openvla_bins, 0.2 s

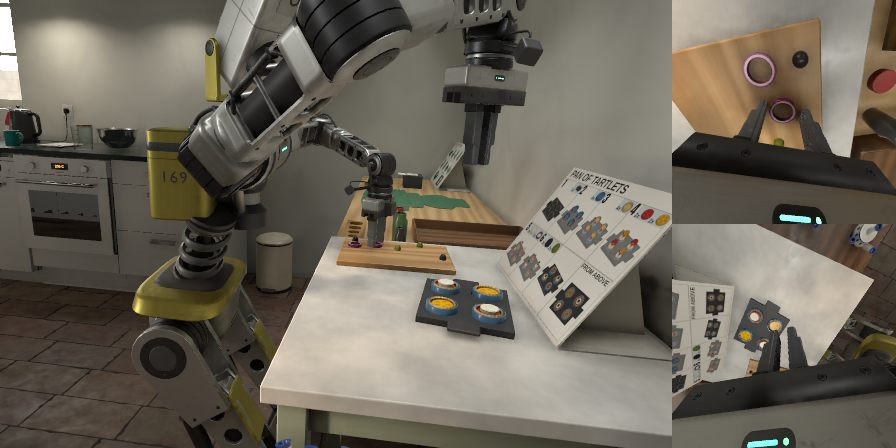R 205 -98 618, -5 97 25, -90 7 -44, 12. L 110 45 1174, -5 97 25, 51 -19 84, 46. Base. Camera 362, 5 -97 -25

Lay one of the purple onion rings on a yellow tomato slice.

128 128 128 128 128 128 27 128 128 128 128 128 128 77 128 128 128
